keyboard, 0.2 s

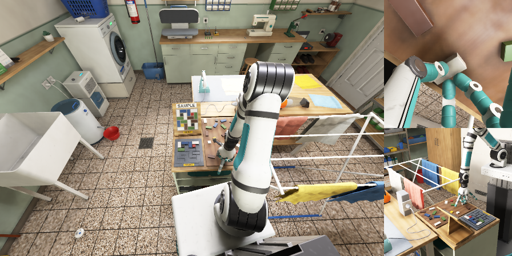R 214 851 428, 0 100 0, 99 0 -14, 13, tips 0 -12 146, 108 -35 133, 8 13 146, -8 13 146, -108 -35 133. Base. Camera 885, 0 78 63, 100 0 0

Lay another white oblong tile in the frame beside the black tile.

> r4 x13 thumb 0 3 -1 index -5 2 4 middle -1 -1 -1 ring 0 -1 -1 little 4 2 3
